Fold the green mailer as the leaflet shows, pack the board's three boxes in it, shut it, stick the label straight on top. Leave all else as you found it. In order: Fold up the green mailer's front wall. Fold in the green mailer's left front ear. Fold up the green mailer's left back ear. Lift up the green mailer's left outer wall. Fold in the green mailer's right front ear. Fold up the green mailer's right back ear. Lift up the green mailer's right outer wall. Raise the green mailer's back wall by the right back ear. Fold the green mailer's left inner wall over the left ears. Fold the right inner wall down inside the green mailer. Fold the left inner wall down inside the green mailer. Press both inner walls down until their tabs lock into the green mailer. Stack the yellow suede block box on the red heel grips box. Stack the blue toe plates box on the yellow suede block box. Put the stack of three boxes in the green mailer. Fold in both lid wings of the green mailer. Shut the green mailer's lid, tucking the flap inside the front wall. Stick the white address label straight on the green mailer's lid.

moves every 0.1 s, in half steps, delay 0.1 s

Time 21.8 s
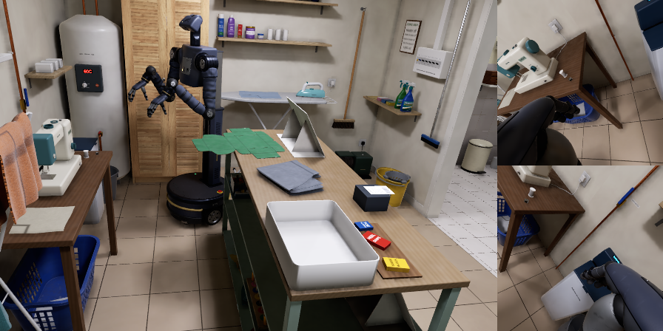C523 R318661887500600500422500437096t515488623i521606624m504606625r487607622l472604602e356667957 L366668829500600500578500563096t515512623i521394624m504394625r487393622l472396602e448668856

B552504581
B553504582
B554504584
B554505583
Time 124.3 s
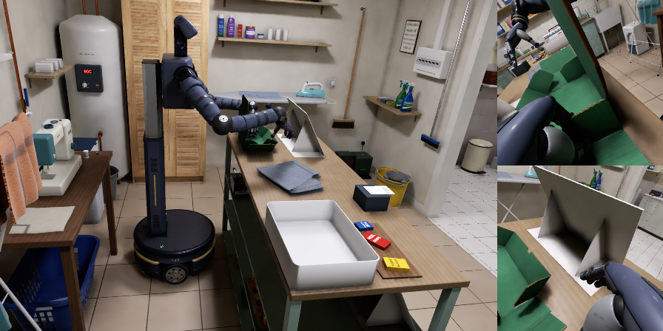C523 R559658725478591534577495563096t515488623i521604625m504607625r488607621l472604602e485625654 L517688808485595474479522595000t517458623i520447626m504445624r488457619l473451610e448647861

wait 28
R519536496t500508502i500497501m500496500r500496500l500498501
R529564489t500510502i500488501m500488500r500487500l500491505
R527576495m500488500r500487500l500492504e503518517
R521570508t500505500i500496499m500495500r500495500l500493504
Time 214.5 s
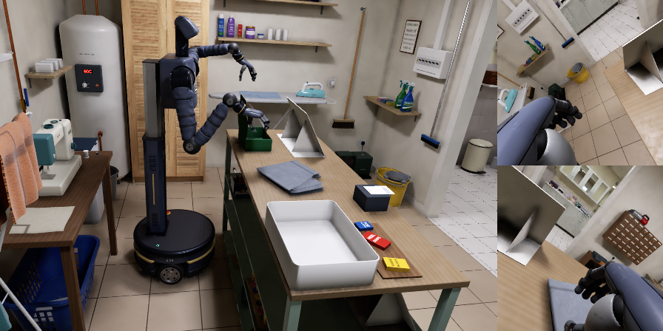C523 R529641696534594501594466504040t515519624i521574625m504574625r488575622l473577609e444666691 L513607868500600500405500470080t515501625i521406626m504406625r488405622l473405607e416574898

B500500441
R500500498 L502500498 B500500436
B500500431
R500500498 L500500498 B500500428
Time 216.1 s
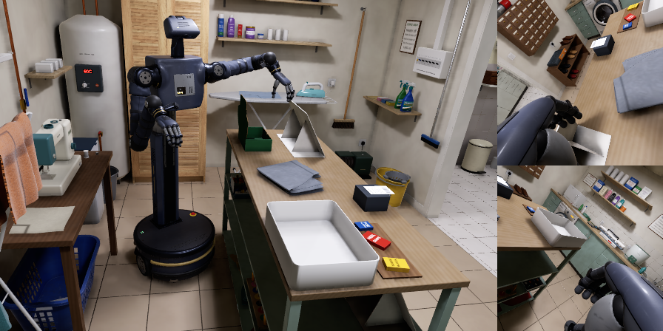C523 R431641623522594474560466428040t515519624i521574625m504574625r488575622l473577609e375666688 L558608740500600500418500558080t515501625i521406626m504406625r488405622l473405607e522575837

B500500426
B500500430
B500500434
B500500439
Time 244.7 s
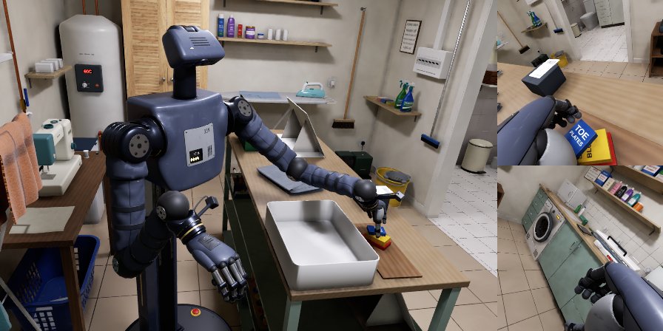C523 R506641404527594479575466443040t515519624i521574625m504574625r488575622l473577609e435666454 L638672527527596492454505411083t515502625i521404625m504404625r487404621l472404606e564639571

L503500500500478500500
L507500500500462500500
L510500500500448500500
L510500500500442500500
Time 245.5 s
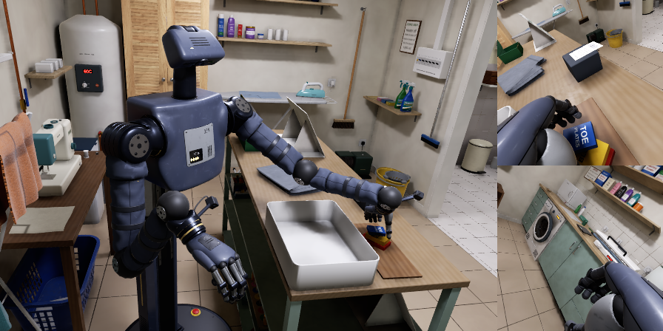C523 R506641404527594479575466443040t515519624i521574625m504574625r488575622l473577609e435666454 L641672528526596508513505401083t515502625i521404625m504404625r487404621l472404606e568631547

L504500502500472500500
L502500503500480500500
L504500502500484500500
L501500502500486500500e509410446
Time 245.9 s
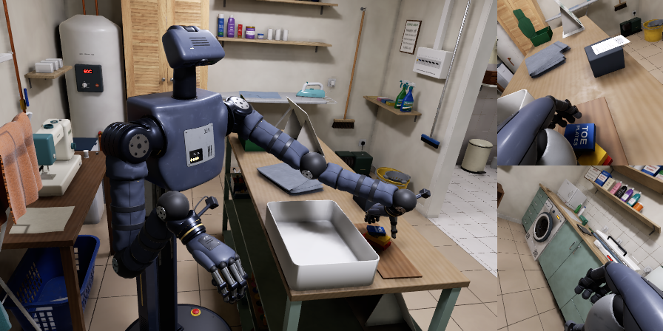C523 R506641404527594479575466443040t515519624i521574625m504574625r488575622l473577609e435666454 L642672529524596514537505407083t515502625i521404625m504404625r487404621l472404606e571618536

L498498501e506432458
Le502474483
hold
hold
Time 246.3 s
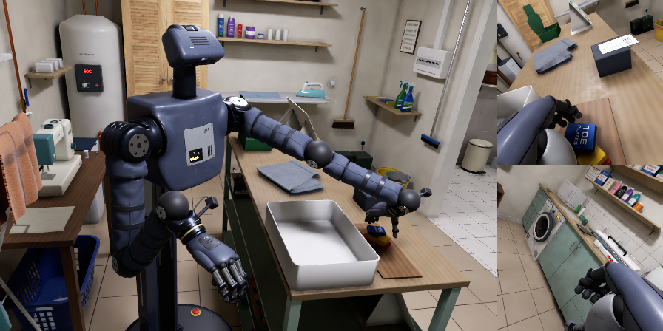C523 R506641403527594479575466443040t515519624i521574625m504574625r488575622l473577609e435666455 L643671529523596516543505410083t515502625i521404625m504404625r487404621l472404606e572606528

hold
hold
L500502500500504500500t500497500i500505501m500505500r500505500l500503502e500552543
L495500504500510500500e502586569
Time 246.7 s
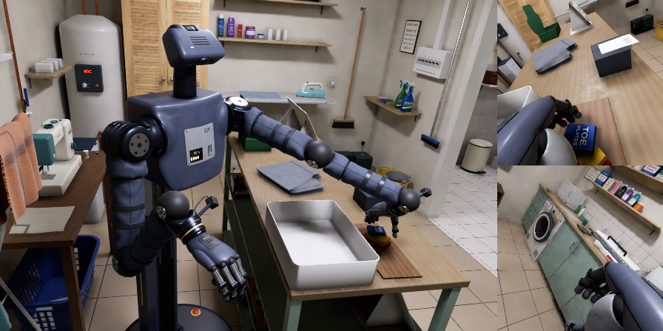C523 R506641404527594479575466443040t515519624i521574625m504574625r488575622l473577609e435666455 L643672529523596516543505410083t515502625i521404625m504404625r487404621l472404606e572606528

L494502509500514500500i500504500l500502501e497572562
L494502512500524500500i500498500m499500500l500501500e494562565
L488504514502534499500t500497500i501500500m500501500
L487502515502542499500t500498500i500501500
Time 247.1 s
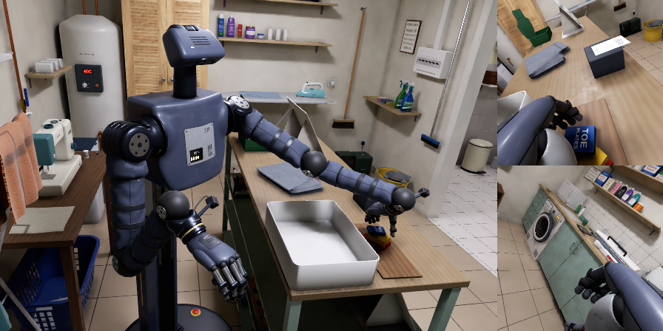C523 R506641404527594479575466443040t515519624i521574625m504574625r488575622l473577609e435666455 L642672530524596513532505405075t515499625i521409626m504409625r487409621l472407608e571622542

L488500517500546500500t500499500i500501500m500501500l500499500
L489502516500540500500t500494500i500503500m500502500e492524579
L491502512500530500500t500500499i500499500m500501500
L495500504500518500500t500496500i500502500m500501500
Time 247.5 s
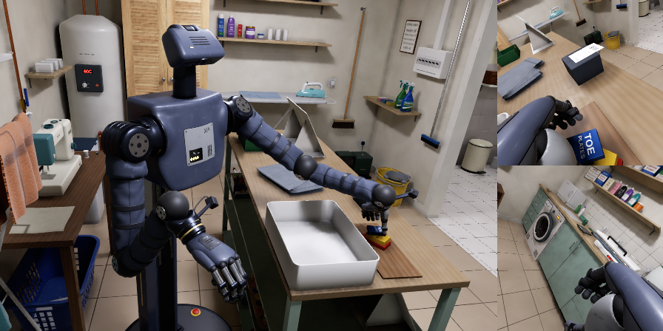C523 R506641404527594479575466443040t515519624i521574625m504574625r488575622l473577609e435666455 L639672534528596506501506400071t515496625i521409626m504410625r487409621l472407608e569632561

L497500500t500503500i500499500m500499500
hold
hold
L501502502i500499500m500501500r500501500l500501500
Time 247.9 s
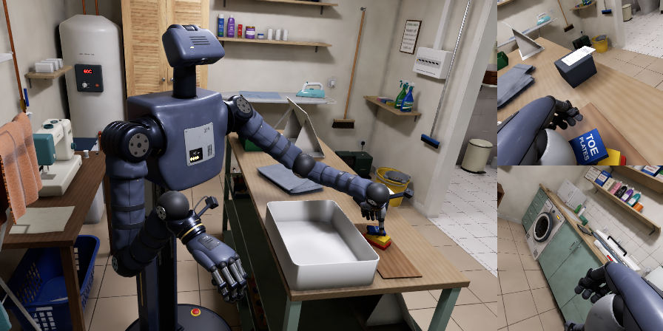C523 R506641404527594479575466443040t515519624i521574625m504574625r488575622l473577609e435666455 L639672534528596503493506400071t515496625i521410626m504410625r487409621l472407608e568633565

L500514500t500497500i500503500m500505500r500505500l500504501
L500524500r500505500l500505501
L500526500m500505500r500505500l500508501
L500518500t500497500i500503500m500505500r500505500
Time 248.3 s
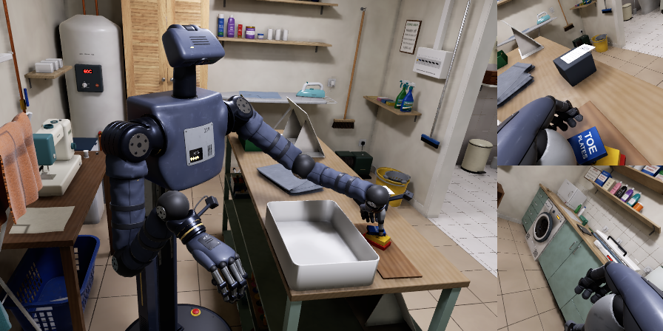C523 R506641404527594479575466443040t515519624i521574625m504574625r488575622l473577609e435666455 L639675534528596503493506400067t515495625i521411626m504414625r487413621l472411609e568633565

L500510500t500497500m500505500r500505500l500505500
Lt500497500i500503500m500505500r500505500l500504500
Lt500497500i500503500m500505500r500505500l500504500
Lt500496500i500503500m500505500r500505500l500505500
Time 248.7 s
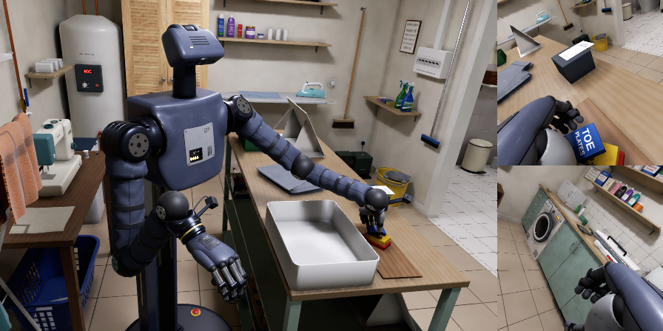C523 R506641404527594479575466443040t515519624i521574625m504574625r488575622l473577609e435666455 L639677534528596503493505400060t515493625i521415626m504419626r488419621l472419609e567634564

Li500504500m500505500r500505500l500505500
Lt500496500i500504500m500505500r500505500l500505500
Lt500495500i500504500m500505500r500505500l500505500
Li500505500m500506500r500505500l500505500
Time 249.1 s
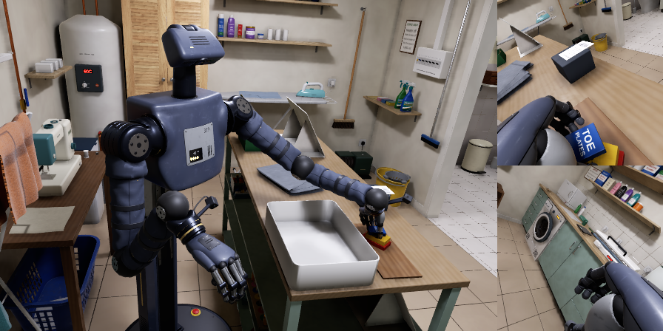C523 R506641404527594479575466443040t515519624i521574625m504574625r488575622l473577609e435666455 L639678534528596503493505400053t516491625i521419626m504426626r488425621l472425609e567634564

Lt499495500i500506500m500501500r500505500l500505500
Lt499494500i500506500r500505500l500505500
Li500506499r500505500l500505500
Lt499499500i500507500r500499500l500505500
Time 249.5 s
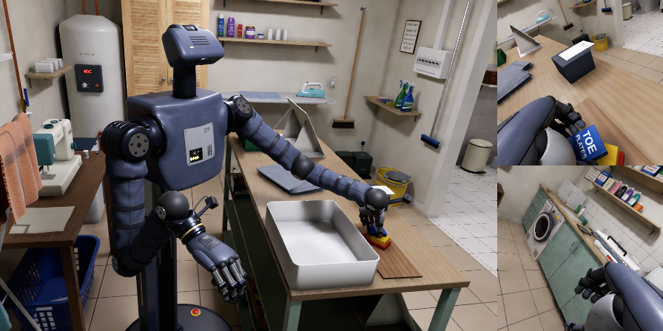C523 R506641404527594479575466443040t515519624i521574625m504574625r488575622l473577609e435666455 L639678534528596503493505400045t516487625i521426626m504428626r487431622l472432609e567634564

Li500506500r500499500l500506500
Lt499495499i500500499m500502499r500501500l500497500
Lt500489499i500501499m500503499
Lt500485498i500504499m500503499r500502499
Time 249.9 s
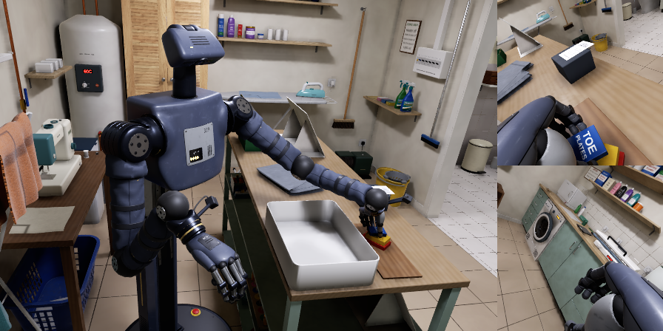C523 R506641404527594479575466443040t515519624i521574625m504574625r488575622l473577609e435666455 L639678534528596503493505400043t516488625i521430626m504428625r487431622l472437609e567634564

Lt500486498i500506499m500504499r500503499
L500500500t500487498i500508498m500505499l500501500
L500496500
L500490500500502500500
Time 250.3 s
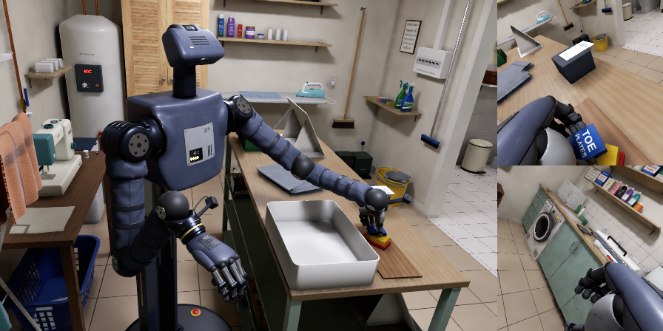C523 R506641404527594479575466443040t515519624i521574625m504574625r488575622l473577609e435666455 L639678534528596503493505400040t516484624i521429625m504429625r487431622l472432609e567634564

L500490497500510500500m500503499
L499492496500520500500t499490499i500505499m500502499
L500496493500536500500
L500496490500548500500m500502500
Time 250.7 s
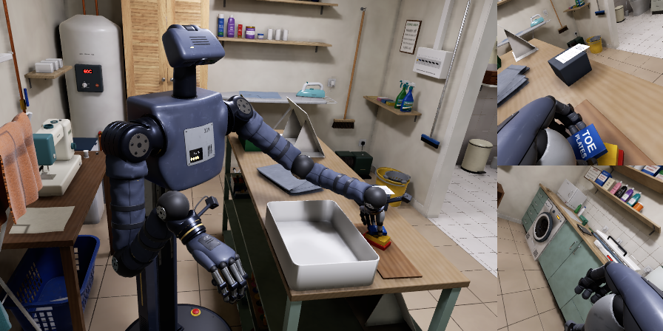C523 R506641404527594479575466443040t515519624i521574625m504574625r488575622l473577609e435666455 L639676534528596501486506401040t516485624i521429625m504430625r487431622l472433609e567634567

L501498489500554500500r501502500
L503500488500556500500e496490561
L501500489498552501500
L500500490498544501500
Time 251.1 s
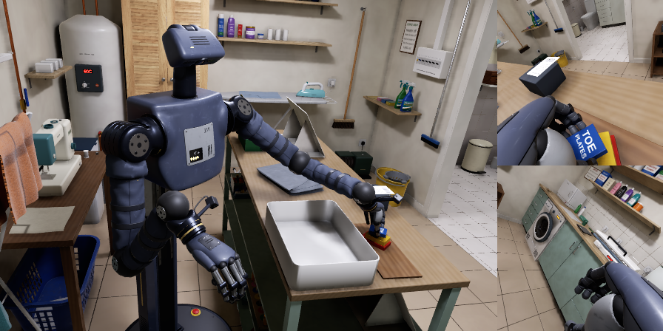C523 R506641404527594479575466443040t515519624i521574625m504574625r488575622l473577609e435666455 L639676531527596491449506414040t516485624i521429625m504430625r488431622l472433609e566634579

L500508493500530500500
L499512496500516500500
L500510500
hold
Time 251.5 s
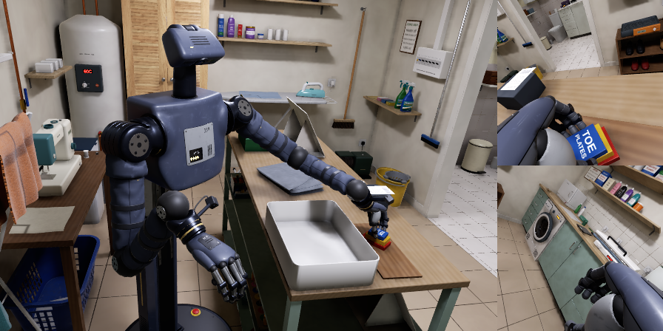C523 R506641404527594479575466443040t515519624i521574625m504574625r488575622l473577609e435666455 L639677529523596485431505428040t516485624i521429625m504430625r488431622l472433609e565633585

Lt500488499i500506499
Lt500487498m500503499r500503499
Lt500490499i500505499m500502499r500502499
Lt500497500i500502500m500501500r500501500
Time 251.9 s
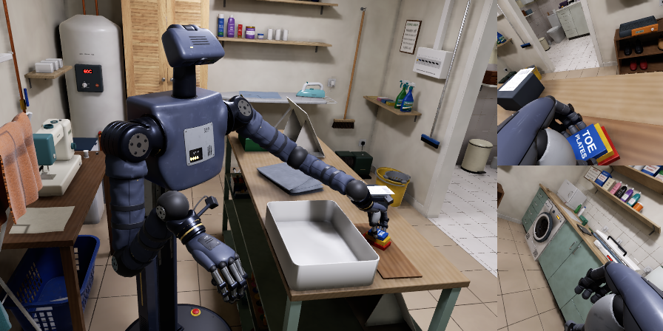C523 R506641404527594479575466443040t515519624i521574625m504574625r488575622l473577609e435666455 L639677529523596485430505429040t516485624i521429625m504430625r488431622l472433609e565633586

Lt500501500i500499500m500499500r500499500l500499500
Lt500502500i500498500m500497500r500497501l500497500
Lt500503500i500496500m500496500r500496500l500496500
Lt500504500i500496500m500495500r500495500l500495500
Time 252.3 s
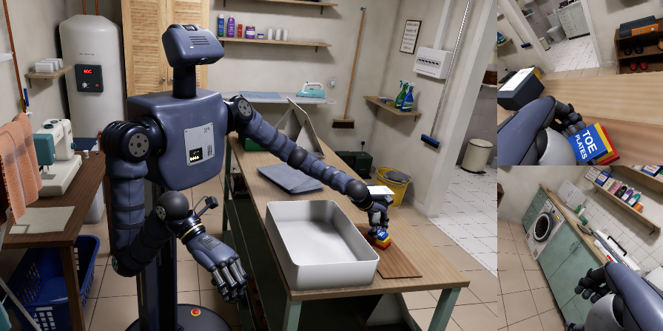C523 R506641404527594479575466443040t515519624i521574625m504574625r488575622l473577609e435666455 L639677529523596485430505429044t516487625i521428625m504429625r488431621l472432609e565633586

L502502499t499510499i500487500m500486500r500484501l500482500
Lt499516499i500480500m500481500r500473500l498475497
Lt499510500m500483500r500478500l500480496
Ll501491497
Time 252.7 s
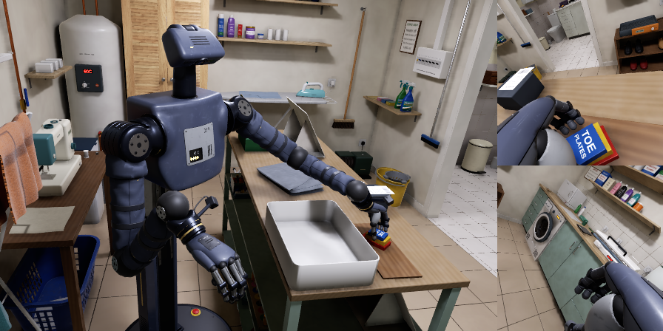C523 R506641404527594479575466443040t515519624i521574625m504574625r488575622l473577609e435666455 L639678529523596485430505428069t515497624i521414626m504414626r488414622l471413609e565633585

Lr500498500
Lr500501500
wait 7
L498504501
L497508502
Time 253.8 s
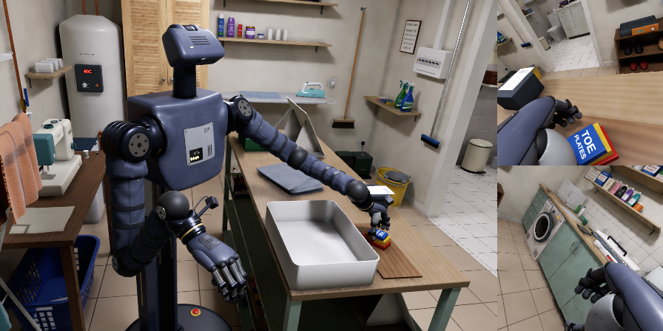C523 R506641404527594479575466443040t515519624i521574625m504574625r488575622l473577609e435666455 L639678529523596484430505428082t515502624i521405625m504405625r488404622l472404606e565633585

L497514502
L498518501
L500524500
L500524500
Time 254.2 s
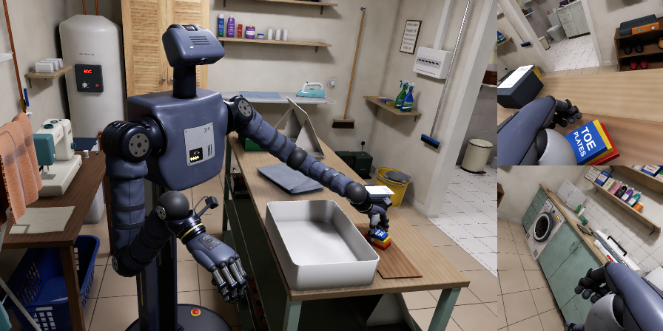C523 R506641404527594479575466443040t515519624i521574625m504574625r488575622l473577609e435666455 L639680529523596484430505428082t515502624i521405625m504405625r488404622l472404606e564634585

L498516501
hold
L500500500
hold
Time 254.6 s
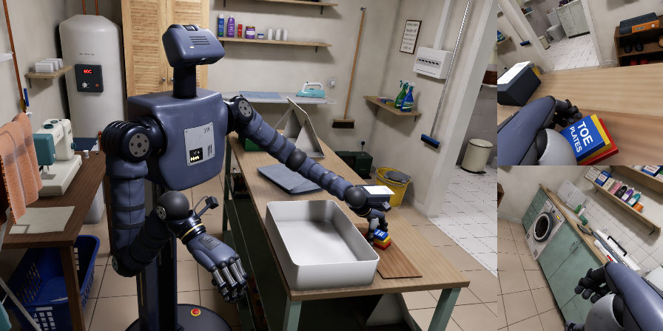C523 R506641404527594479575466443040t515519624i521574625m504574625r488575622l473577609e435666455 L639684529523596484430505428082t515502624i521405625m504405625r488404622l472404606e563635585

Lt500496500i500505500m500504500r500504500l501511503
L500506500t500495500m500505500l501513503
L500512500i500505500m500505500r499505500l500511502
L500512500t500496500i500505500m500505500r499505500l500506500
L499506498t500496500i500506500m500505500r500505500l500505500
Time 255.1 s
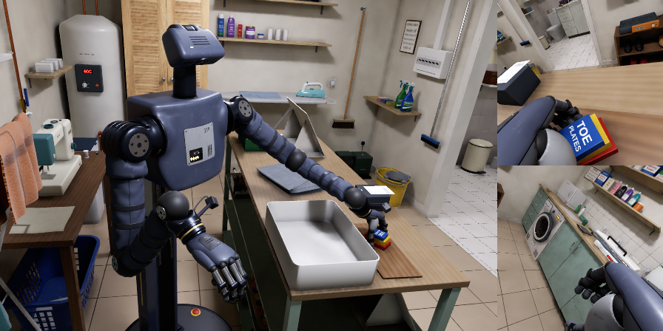C523 R506641404527594479575466443040t515519624i521574625m504574625r488575622l473577609e435666455 L639685529523596484430505428072t515497625i521410625m504409625r488408622l473416609e563635585

Lt500496500i500505500m500505500r500505500l500505500
Lt500495500i500505500m500505500r500505500l500505500
Lt500495500i500505500m500505500r500505500l500505500
Lt500495500i500505500m500505500r500505500l500505500
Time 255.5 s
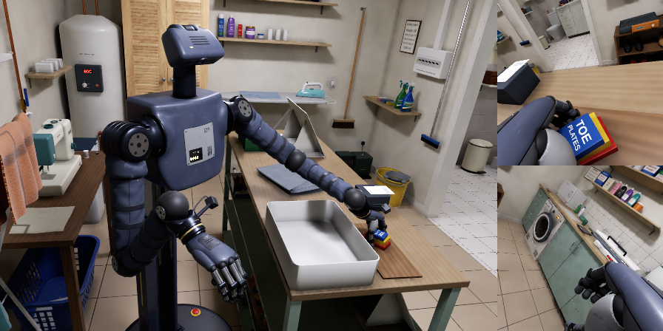C523 R506641404527594479575466443040t515519624i521574625m504574625r488575622l473577609e435666455 L639686529523596484430505428063t515494624i521417625m504416625r487413622l472423609e563636584

Lt500495500i500505500m500505500r500505500l500505500
Lt499495500i500505500m500505500r500505500l500501500
Lt499500500i500505500m500505500r500505500l500499500
Li499500500m500505500r500505500
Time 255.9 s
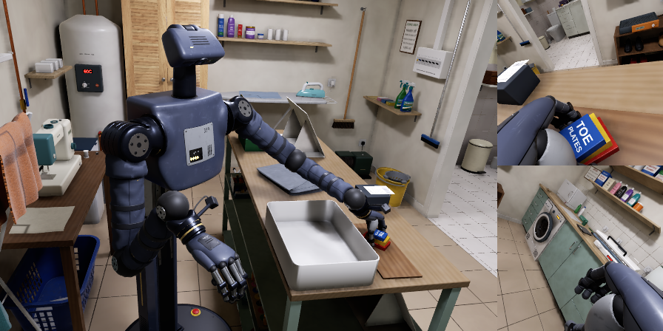C523 R506641404527594479575466443040t515519624i521574625m504574625r488575622l473577609e435666455 L639686529523596485430505428054t516491624i521423625m504422626r488418621l472427609e563636584

Li500499500m500505500r500505500
Lt500498500i500501500m500501500r500506500
Lt500492500i500504500r500508500
L499498498t500487499i500506499m500502499r500505500l500501500
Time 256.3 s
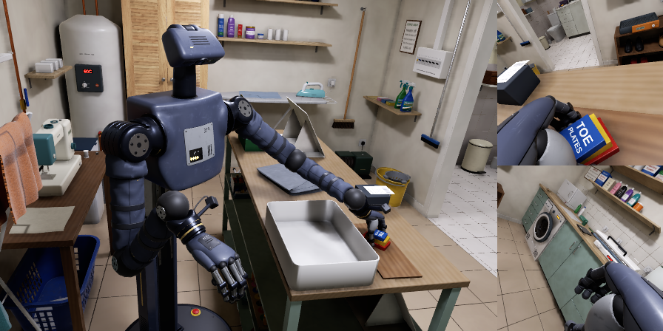C523 R506641404527594479575466443040t515519624i521574625m504574625r488575622l473577609e435666455 L639686529523596485430505428053t515492624i521423625m504425626r488424622l472426609e563635584

L500490500t500486499i500507499m500504499
L500470500r499500500
L500448500t500486499i500508499m500506499e513480510
L500424500e519472511
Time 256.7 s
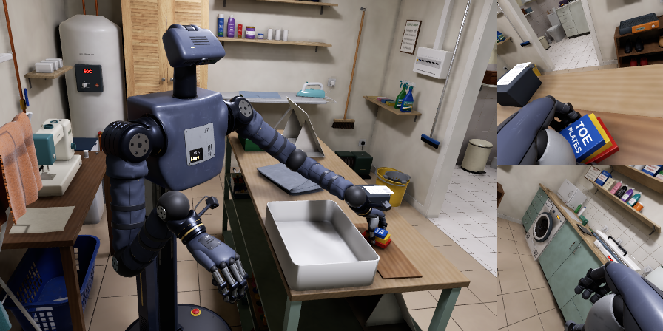C523 R506641404527594479575466443040t515519624i521574625m504574625r488575622l473577609e435666455 L639682529523596484430505428050t515490624i521424625m504425626r487426622l472426609e563635585

L500406500e519468508
L502392499e519466505
L500388500500502500500e521464504
L493388498500510500500e520462507
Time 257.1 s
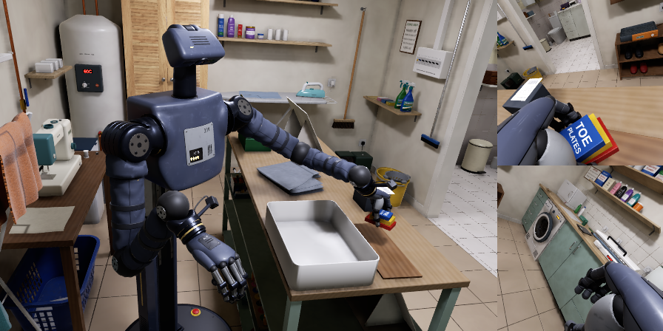C523 R506641404527594479575466443040t515519624i521574625m504574625r488575622l473577609e435666455 L639661529523596484430505429050t515490624i521425625m504426626r487426622l472426609e567628587

L488390497500520500500e516460518
L477402493500540500500
L467418490500558500500
L463438488500566500500
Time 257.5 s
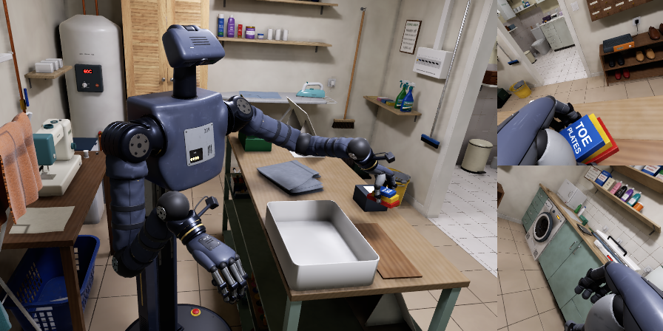C523 R506641404527594480575466443040t515519624i521574625m504574625r488575622l473577609e435666455 L635639528519596480416505446050t515490624i521425625m504426626r487426622l472426609e570620592

L463454488500568500500
L462466486500568503500
L462468486500568503500
L463470485498568501500
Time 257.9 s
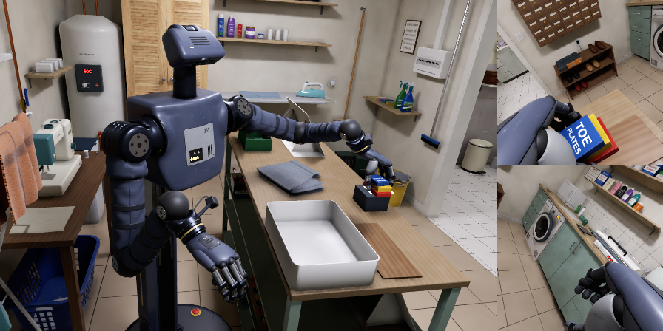C523 R506641404527594479575466443040t515519624i521574625m504574625r488575622l473577609e435666455 L626630525506596474400505493050t515490624i521425625m504426626r487426622l472426609e567613604

L463470485497568500500
L463470485498568501500
L463470485500568500500
L465470484500568500500
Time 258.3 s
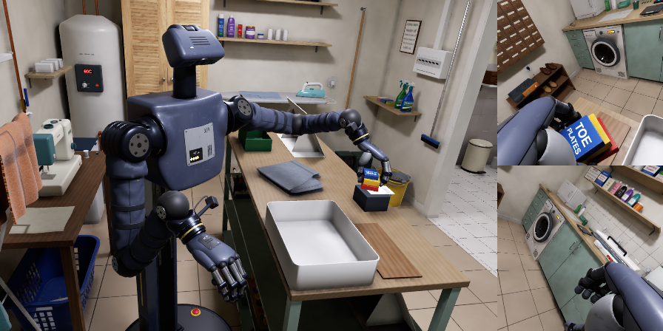C523 R506641404527594479575466443040t515519624i521574625m504574625r488575622l473577609e435666455 L618623522492596474410505543050t515490624i521425625m504426626r487426622l472426609e565606612

L465470484498566501500
L462470484498566501500
L462470484500568500500
L462470484500568500500
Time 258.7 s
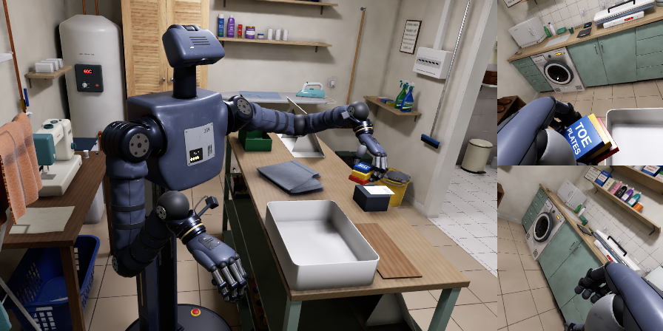C523 R506641404527594479575466443040t515519624i521574625m504574625r488575622l473577609e435666455 L609617518481596480442505581050t515490624i521425625m504426626r487426622l472426609e566606610

L461470482500568500500
L461470482501568502500
L464472482501564502500
L471476485500552500500t501486499i499507499m500505499r501501500l500501500
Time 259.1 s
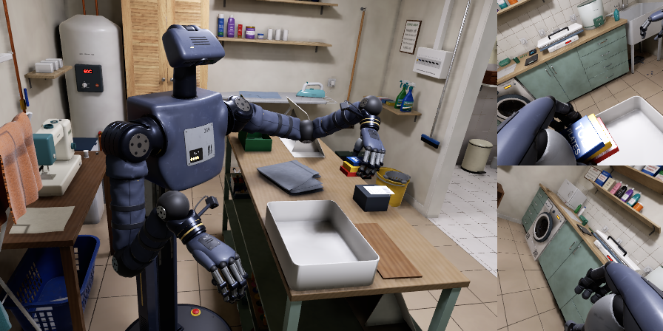C523 R506641404527594479575466443040t515519624i521574625m504574625r488575622l473577609e435666455 L601610515473596493489505599050t515490624i521425625m504426626r487426622l472426609e573608597

L477484490500536500500
L488490497500518500500
hold
hold
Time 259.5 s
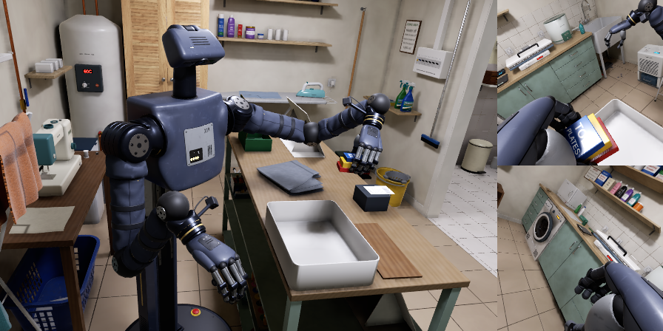C523 R506641404527594479575466443040t515519624i521574625m504574625r488575622l473577609e435666455 L597607513472596499512505599050t515490624i520425625m504426626r488426622l472427609e576608589

hold
Le499494506
Le501478517
Le499468526
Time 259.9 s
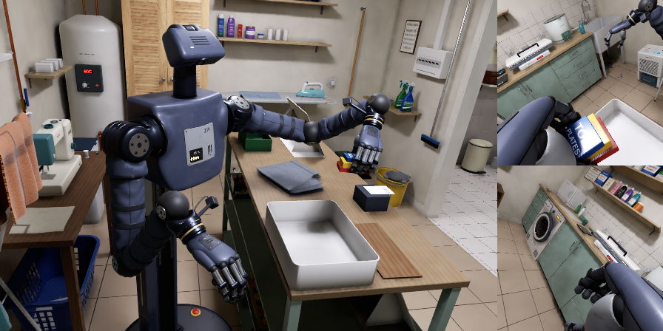C523 R506641404527594479575466443040t515519624i521574625m504574625r488575622l473577609e435666455 L597607513472596499511505599050t515490624i520425625m504426626r488426622l472427609e576607589

Le499460528
Le498460527
L500500500e497462525
Le495462524
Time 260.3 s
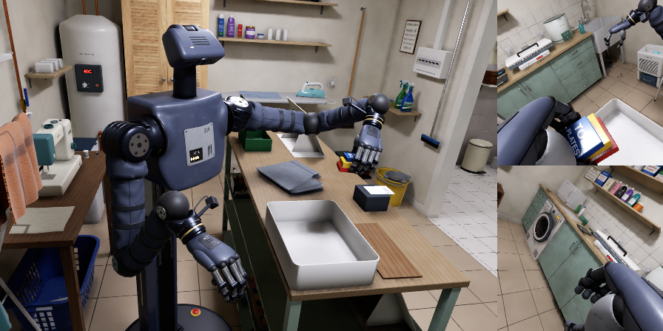C523 R506641404527594479575466443040t515519624i521574625m504574625r488575622l473577609e435666455 L597607514472596499511504599050t515490624i520425625m504426626r488426622l472427609e576599595

Le496466518
Le497466515
Le497468512
Le497468512
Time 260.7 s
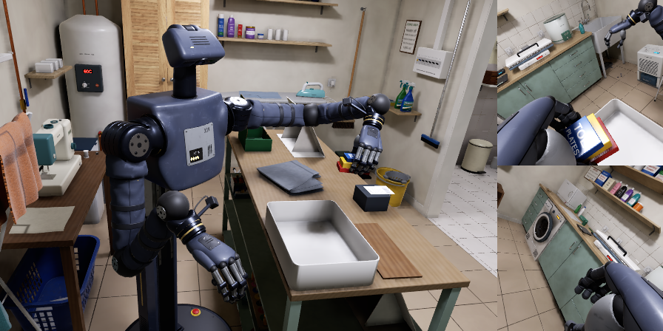C523 R506641404527594479575466443040t515519624i521574625m504574625r488575622l473577609e435666455 L597608514472596499511505599050t515490624i520425625m504426626r488426622l472427609e575592598

hold
hold
hold
hold
B500500498
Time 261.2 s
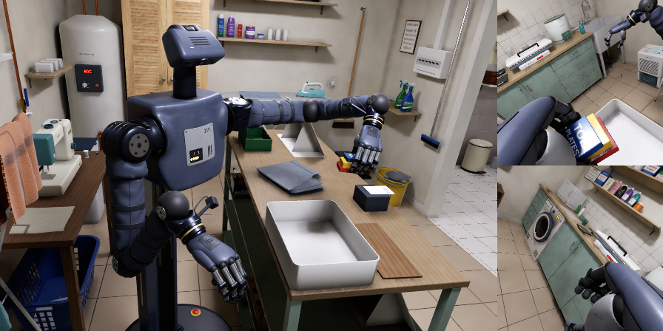C523 R506641404527594479575466443040t515519624i521574625m504574625r488575622l473577609e435666455 L597608514472596499511505599050t515490624i520425625m504426626r488426622l472427609e575588600

B500500491
B500500480
B500500467
R497500497 L499498496 B500500455
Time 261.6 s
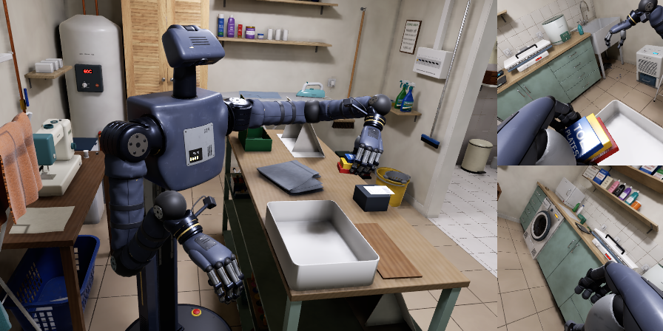C523 R503641403526594479573466441040t515519624i521574625m504574625r488575622l473577609e433666455 L597608510472596499514505599050t515490624i520425625m504426626r488426622l472427609e576588597

L498498494 B500500445
R496500498 B500500438
B500500431
R497500500 B500500426
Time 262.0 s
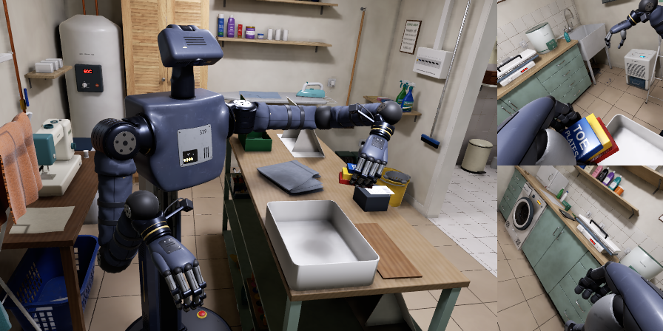C523 R482641396522594475563466430040t515519624i521574625m504574625r488575622l473577609e421666459 L591608487472596504529505596050t515490624i520425625m504426626r488426622l472427609e585588576

L498498499500502500500 B500500423
B500500423
B500500424
B500500426
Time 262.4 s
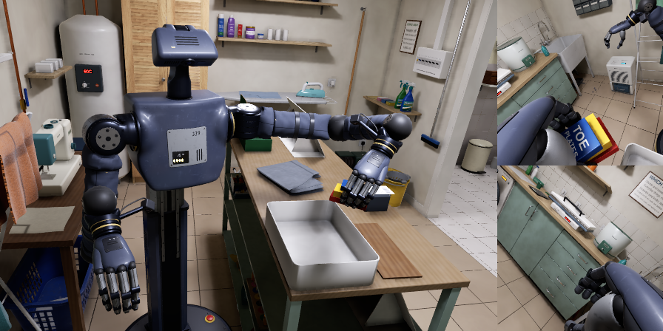C523 R450641393516594470546466418040t515519624i521574625m504574625r488575622l473577609e406666468 L578607456474596510551505586050t515490624i520425625m504426626r488426622l472427609e592588544

B500500431
B500500438
B500500447
L501500502 B500500456
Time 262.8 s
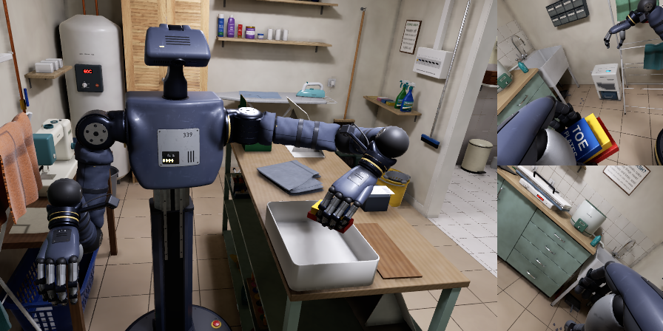C523 R422641396510594468527466410040t515519624i521574625m504574625r488575622l473577609e394666479 L559607432477596516568505573050t515490624i520425625m504426626r488426622l472427609e592588515

R502500501 B500500467
L503498503500498500500 B500500479
L504498503 B500500491
R504498501 B498500499
